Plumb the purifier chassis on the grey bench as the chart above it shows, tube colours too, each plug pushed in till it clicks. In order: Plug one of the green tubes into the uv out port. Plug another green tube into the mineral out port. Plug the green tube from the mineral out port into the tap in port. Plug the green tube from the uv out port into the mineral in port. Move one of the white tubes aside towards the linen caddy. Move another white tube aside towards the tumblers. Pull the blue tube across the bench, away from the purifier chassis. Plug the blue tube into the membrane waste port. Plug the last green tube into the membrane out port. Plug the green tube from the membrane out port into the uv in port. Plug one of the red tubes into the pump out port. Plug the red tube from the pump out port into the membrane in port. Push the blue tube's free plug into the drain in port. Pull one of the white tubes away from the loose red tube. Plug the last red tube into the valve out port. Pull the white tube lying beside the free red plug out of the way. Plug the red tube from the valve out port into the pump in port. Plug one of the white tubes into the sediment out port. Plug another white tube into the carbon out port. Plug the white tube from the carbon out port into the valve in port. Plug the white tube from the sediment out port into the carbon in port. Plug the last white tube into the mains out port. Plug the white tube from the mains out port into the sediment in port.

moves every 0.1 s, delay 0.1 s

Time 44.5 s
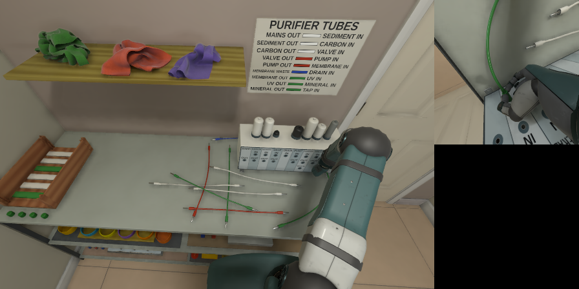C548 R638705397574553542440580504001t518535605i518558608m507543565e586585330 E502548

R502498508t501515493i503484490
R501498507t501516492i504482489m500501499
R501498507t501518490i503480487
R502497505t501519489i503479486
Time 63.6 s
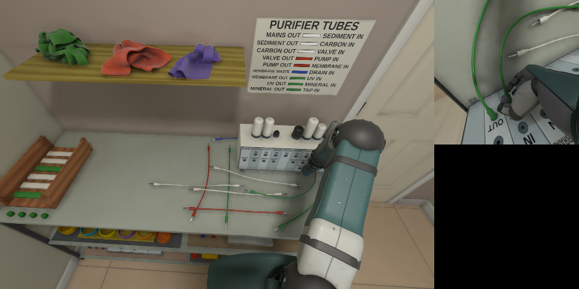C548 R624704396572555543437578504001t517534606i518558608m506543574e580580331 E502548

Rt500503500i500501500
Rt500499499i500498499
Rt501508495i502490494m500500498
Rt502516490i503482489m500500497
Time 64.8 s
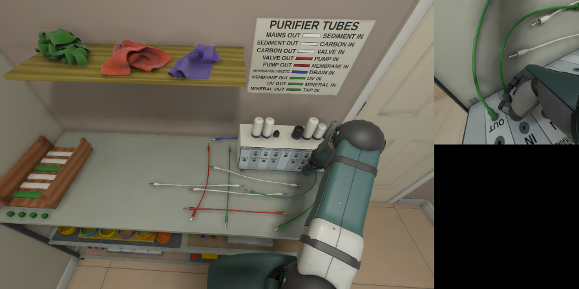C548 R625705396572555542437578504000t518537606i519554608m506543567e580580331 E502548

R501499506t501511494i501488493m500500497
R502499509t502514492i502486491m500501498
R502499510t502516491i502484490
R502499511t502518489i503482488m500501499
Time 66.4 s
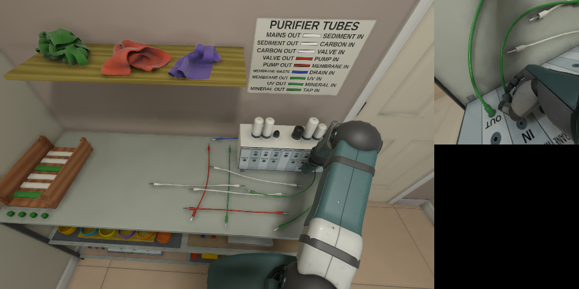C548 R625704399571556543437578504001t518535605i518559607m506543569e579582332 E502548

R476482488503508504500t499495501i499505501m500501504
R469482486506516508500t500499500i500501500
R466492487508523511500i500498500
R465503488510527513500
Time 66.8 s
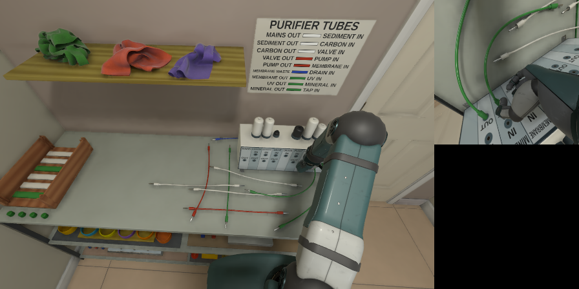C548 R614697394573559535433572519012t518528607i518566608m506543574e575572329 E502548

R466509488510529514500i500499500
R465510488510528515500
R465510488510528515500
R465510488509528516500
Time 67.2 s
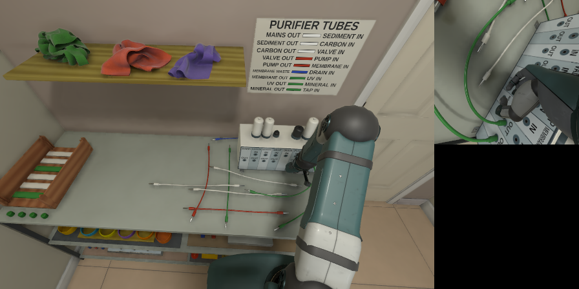C548 R600701388570570515436553555010t518529607i518565608m506543574e569569330 E502548

R466510488509527516500
R465510488509527517500
R465510488509527517500
R465510488509527518500
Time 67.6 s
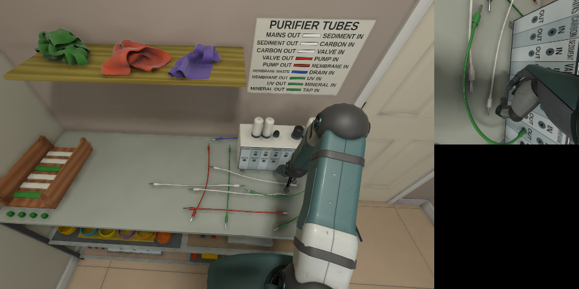C548 R585706382554584500454530583010t518529607i518565608m506543574e564569331 E502548

R465510487509526519500
R466511487509526519500
R466511487508525520500
R466511487508525520500
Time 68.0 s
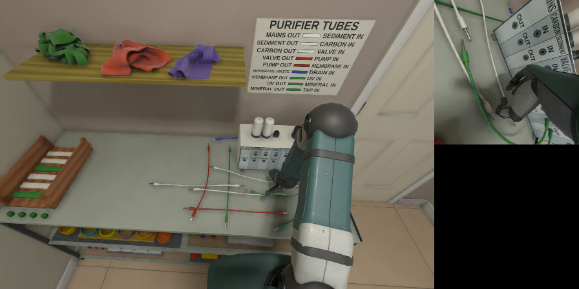C548 R570711377529596495484510598010t518529607i518565608m506543574e560570333 E502548

R465511487508524521500
R465511487508524521500
R468510488506521520500
R472508490505518517500
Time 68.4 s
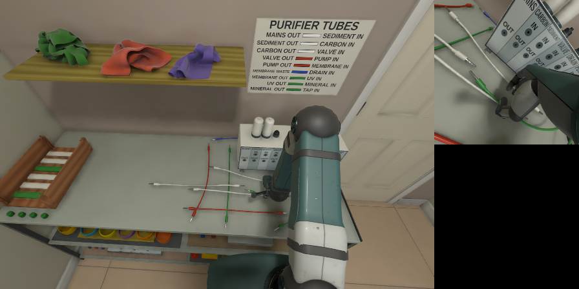C548 R555715371499600502517499598010t518529607i518565608m506543574e555574337 E502548

R479507492504513513500
R485505494503509509500
R492503496501505506500
R496501499
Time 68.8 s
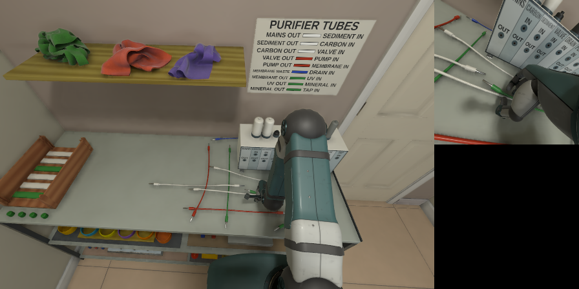C548 R547718368482598508534498594010t518529607i518565608m506543574e551579340 E502548

hold
R499500500501500500500
hold
R500500500500500500500
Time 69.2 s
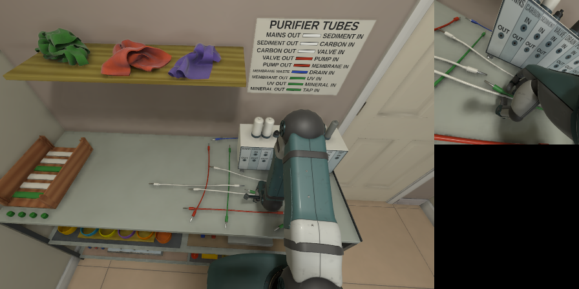C548 R546718368481598509535498594010t518529607i518565608m506543574e550580340 E502548

hold
hold
R499503509494502503500
R498506518489505505500
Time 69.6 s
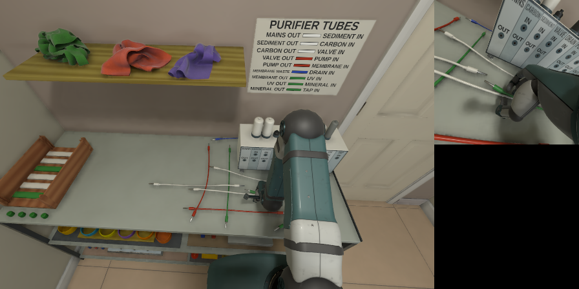C548 R546718369481598508535499594010t518529607i518565608m506543574e550580340 E502548

R498509521487506505500
R499511517488505504500
R499511511492503503500
R500510505t500502500i500499500
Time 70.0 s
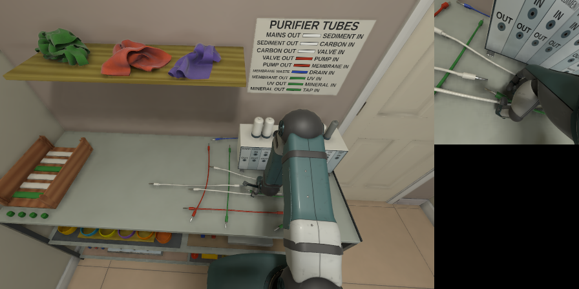C548 R545722376474596493541518589010t518529607i518565608m506543574e549579340 E502548

R500507499t500504499i501496499m500500499
R500503497501501501500t500505498i501495498m500500497
R503501503506508504500t500505498i501494498
R507501512511514506500t500505498i500495498m500500497
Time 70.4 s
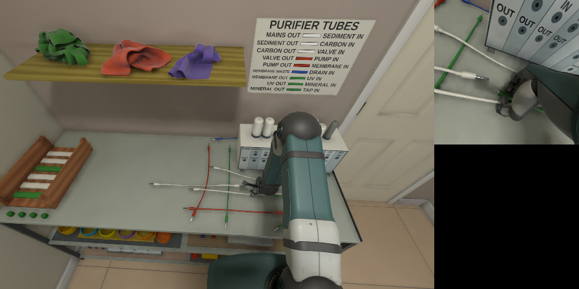C548 R545725376472596493543519588005t518532605i519561606m506543572e549582341 E502548

R510502516518513506500t500505499i500496499m500500497
R510502516522508503500t499498501i499503502m500500502
R506502509515504501500t499497502m500499503
R503502503506501500500t500501500i500499500m500500504
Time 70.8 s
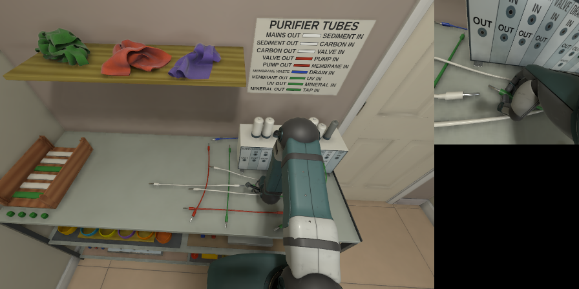C548 R548725383467592522556501583003t518534605i518560607m506543571e551589343 E502548

R501502500t501511495i502489495m500500499
R501502500t503520489i504482489m500500497
R500502500t503519489i504483489
Rt502517490i503484490m500500497
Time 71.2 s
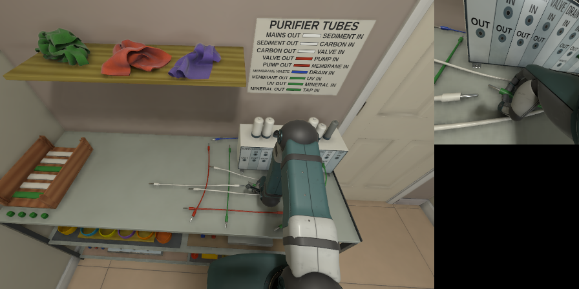C548 R548726384467591524557498582000t518536605i518558606m506543571e552591344 E502548

Rt502519489i504482489m500500497
Rm500500497
Rm500500497
Ri504482488m500500497
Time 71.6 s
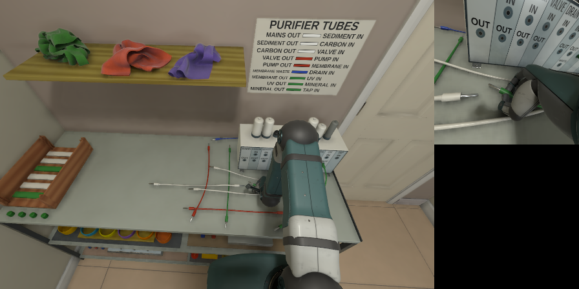C548 R548726384467591524557498582000t518537605i518559607m506543567e552591344 E502548

R500499500
R501490500m500501498
R504479500500501501500
R518472500498506502500
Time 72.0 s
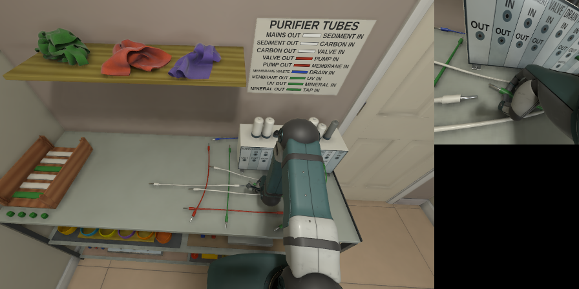C548 R549723383467591524557498582000t518537605i518559607m506544565e552590343 E502548

R534471500496511504500m500501498
R546474500495515505500
R551476500494516505500
R553478499494516505500
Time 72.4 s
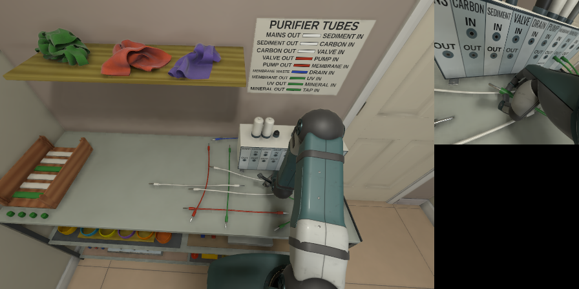C548 R563712384466591525570506571000t518537605i518559607m506545563e559577337 E502548

R555478499494517505500
R556480499494517506500
R556481500495517506500
R556483499495516506500
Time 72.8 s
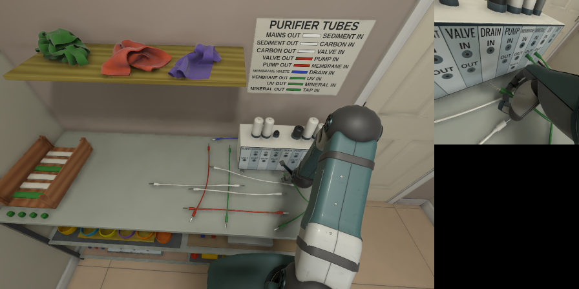C548 R585703384464590526584518552000t518537605i518559607m506545562e569568329 E502548

R557484499495516506500
R558486498495516506500
R559487498495516506500
R559488499495515506500
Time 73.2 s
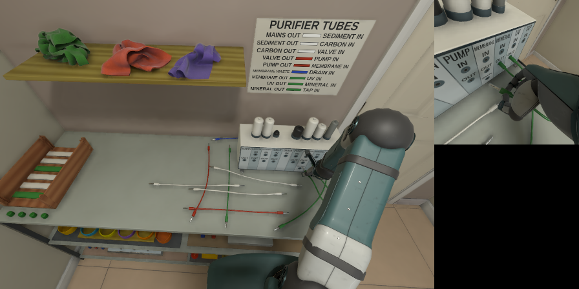C548 R608696384463588528591529529000t518537605i518559607m506545562e579565322 E502548

R559490499496515506500
R558492498496515506500
R556494499496514506500
R550497502496512505500
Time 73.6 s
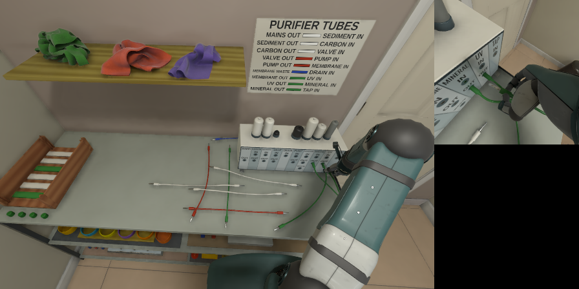C548 R632692384461587531592539507000t518537605i518559607m506545562e588569318 E502548

R541500506497509504500
R524503511
R510504514500500500500
R502502511500499500500
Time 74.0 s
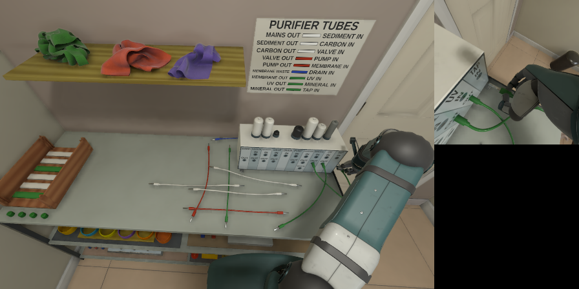C548 R645693387459585532590544496000t518537605i518559607m506545562e595577319 E502548

R501501505
hold
hold
R499500500
hold
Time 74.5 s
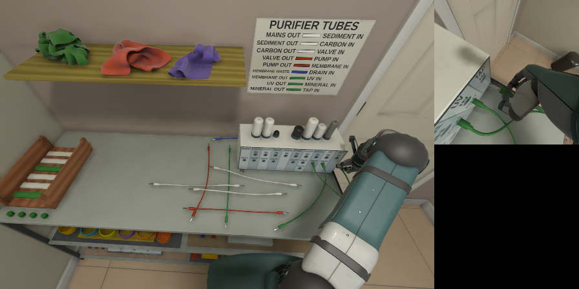C548 R646693389459585531589544496000t518537605i518559607m506545562e595580320 E502548

R500500501
R501497505
R502495508500499500500
R502496507
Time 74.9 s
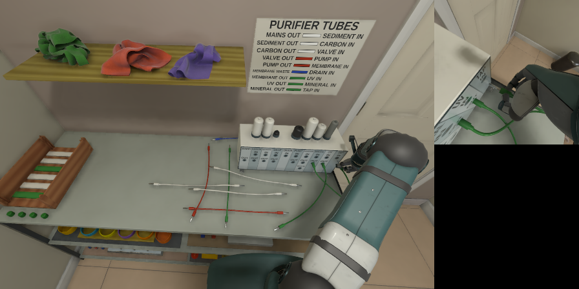C548 R646693390459585532589544496000t518537605i518559607m506545562e595580320 E502548

hold
R500499502
R500499502
R500500504
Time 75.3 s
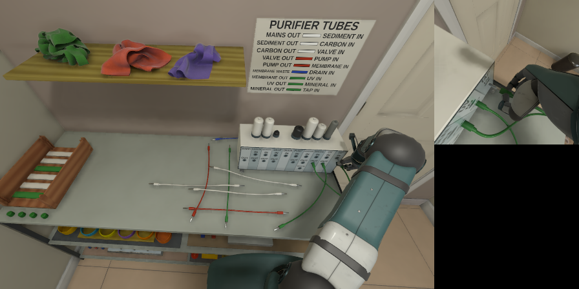C548 R647692392459585531590544497000t518537605i518559607m506545562e595581321 E502548

R500500505500499500500
R500500505
R500500505
hold
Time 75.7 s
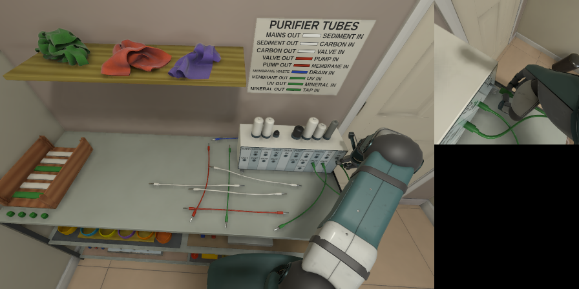C548 R647692394458585531589545498000t518537605i518559607m506545562e595582322 E502548

hold
hold
hold
hold
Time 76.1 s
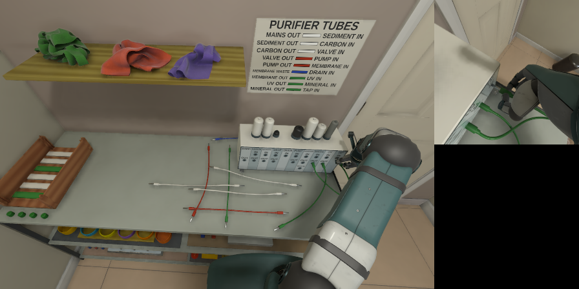C548 R647692395458585531589545498000t518537605i518559607m506545562e595583322 E502548

R499501503504502498500
R499502506507504496500
R499501509506504497500
R500500510504502498500t501513493i503485491
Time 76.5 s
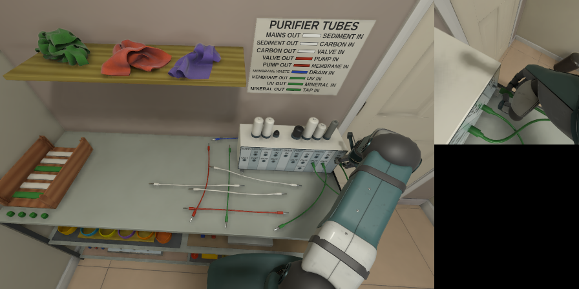C548 R647693396462585537591542497000t518537605i518559607m506545562e594582322 E502548

Rt501505498i501494498
R500500502t500499500i500501500
R499499501500500500500t500496502i499503500
R500500501t500495501i499504499
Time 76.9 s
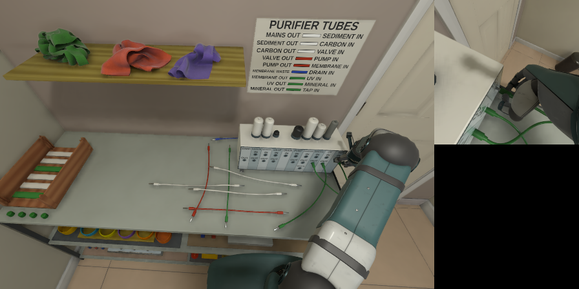C548 R647692398463584540591541497002t518536606i518560608m506545562e594582323 E502548

R502499500
R503498498
R502497491499501500500t500498499i500501500m500499505
R500499485499502501500t500499500i500500501m500499506
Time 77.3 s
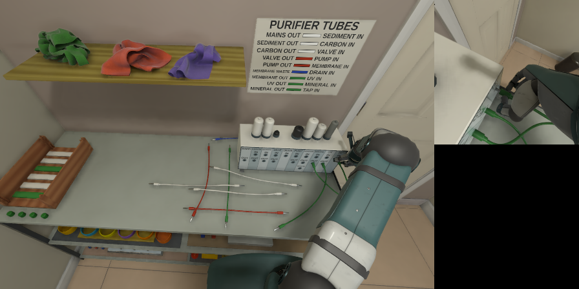C548 R647692398463584539591541497007t518532606i518564607m506545562e594582322 E502548

R498502488m500501507
R497504495m500500506
R498504500m500500505
Rm500499504
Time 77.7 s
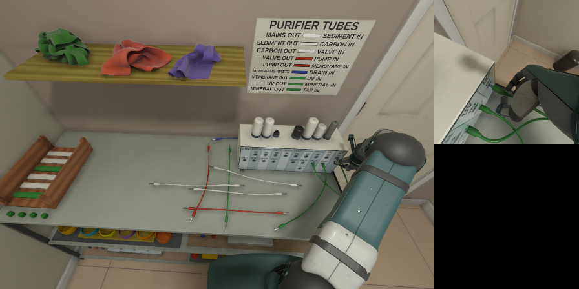C548 R647693394463584540591542495008t518531606i518564608m506544571e594580321 E502548

R500500500
Rt500505500i501495500
hold
Ri501495500
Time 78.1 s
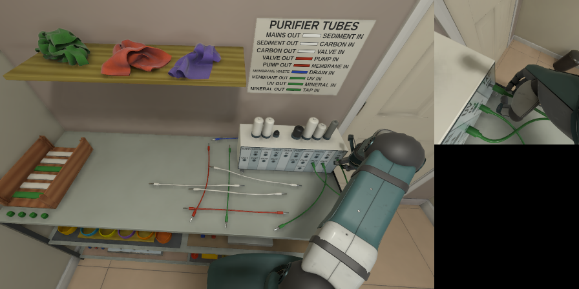C548 R647693394463584539591542495005t518533606i518562608m506543574e594581321 E502548

Ri500495500
Ri500495500
Rt500501500i500495500
Rt500502498i501496498
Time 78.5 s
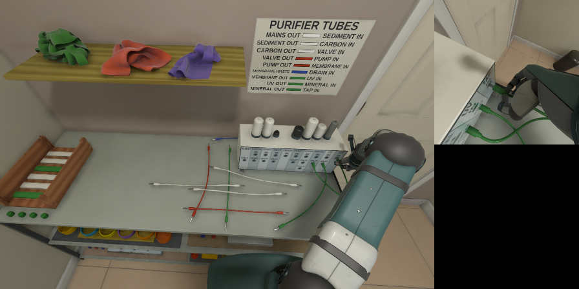C548 R647693394463584539591542495000t518535607i518556608m506543574e594580321 E502548

Rt501512493i503488492m500500498
Rt502520487i504481486m500500497
Rt503521486i505480485m500500497
Rt502517490i504483489m500500497
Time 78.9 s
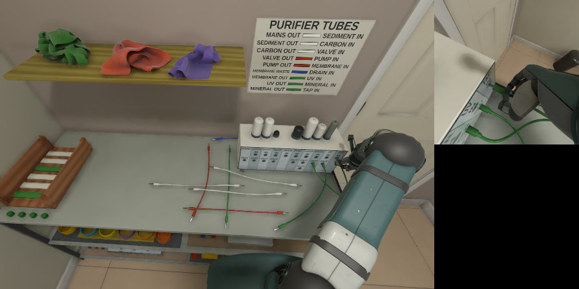C548 R647693394463584539591542495000t518537605i519554607m507544572e594581321 E502548

Rt502515491i504485490m500500497
Rm500500497
Rt502518489i504482488m500500497
Rt502519488i504482487m500500497
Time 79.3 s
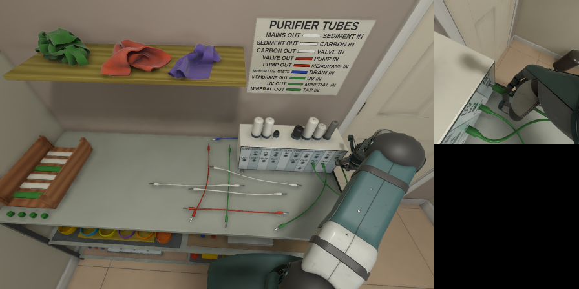C548 R647693394463584539591542495000t518537605i519554607m507544568e594580321 E502548

R500500502t503521486i505480485m500500497
R500499504m500500497
R501499507
R502499509500500500500m500501498
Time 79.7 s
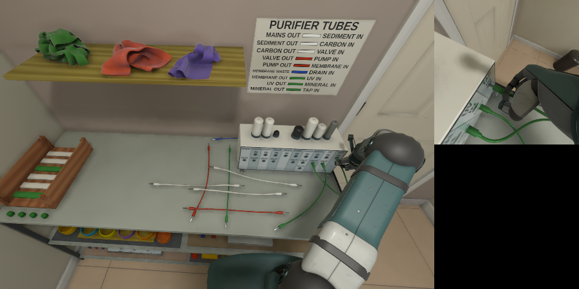C548 R647693394463584539590542495000t518538605i519554607m507544564e594581321 E502548

R501499511
R501498511500500500500
R501498509
R501498508500500500500
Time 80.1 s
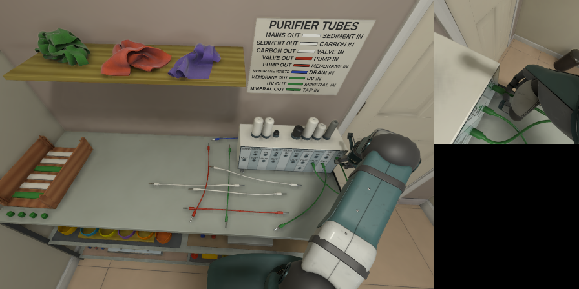C548 R647693397462584539590543494000t518538605i519554607m507545563e594582322 E502548

R501498509
R501498510
hold
hold
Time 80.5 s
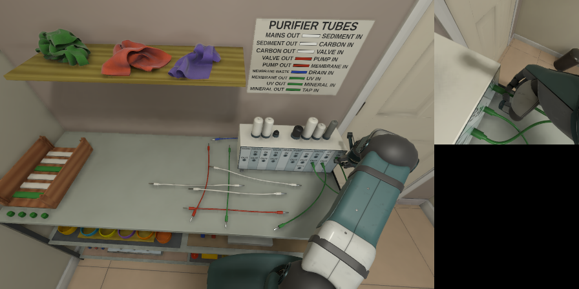C548 R647693398462584539590544494000t518538605i519554607m507545563e594584324 E502548

R501498506t503520487
R500498502t502514492i503486491m500500502
R500498501t501502499i501499497m500499507
R501497501500500500500t500492502i499509500
R504489497500501500500t500489503i499510500m500500506
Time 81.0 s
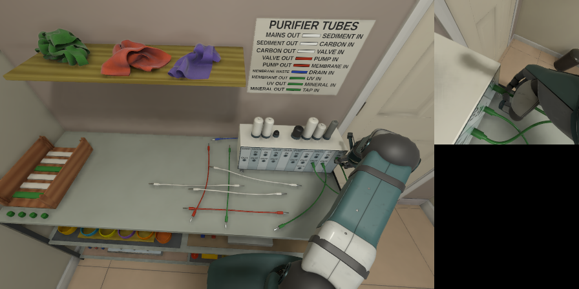C548 R646693397462584540590543494000t517538605i519555607m507544565e594582322 E502548

R505481491500500499500t500489503i498509500m499500506
R495481482500493495500t500495500
R482485475500485491500t500500499i500501500
R472492472500479487500i500499500m500500501
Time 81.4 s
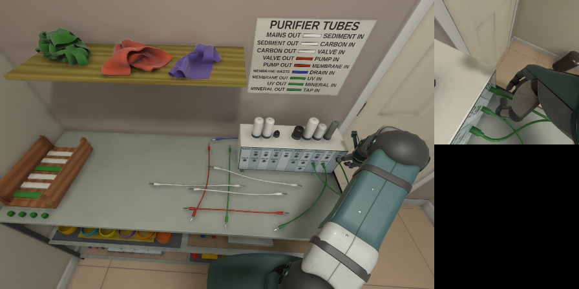C548 R647687393464585539591540497012t518528608i517566607m506544573e593576319 E502548

R467499472499476485500
R464504473499474484500
R463507474498475483500i500499500
R463511474498475483500
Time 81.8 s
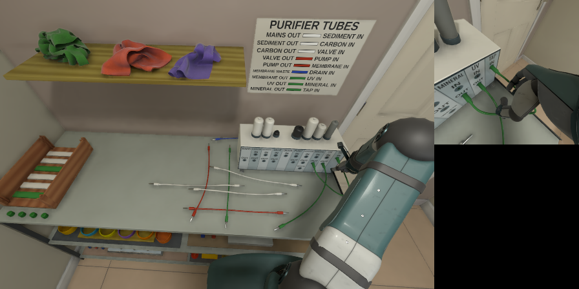C548 R635686381472592528594521528011t518529607i517566607m506543574e587564314 E502548

R464515474498476482500
R465517475498476482500
R465518475497477481500
R465519475497477481500
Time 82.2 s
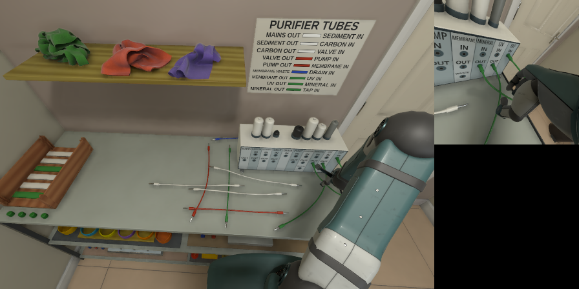C548 R620692369489598518581498559010t518529607i517565608m506543574e584560314 E502548

R464519474497478480500
R465518474497478480500
R464518475497478479500
R465518476497479479500
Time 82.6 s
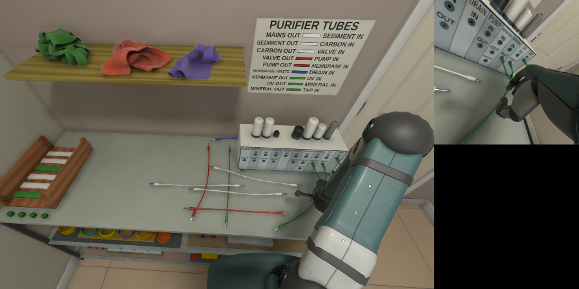C548 R607699358513598513554482582010t517529607i517565608m506543574e583565319 E502548

R465519476496479479500
R466519477497479478500
R466519478498479477500
R467518480500480477500
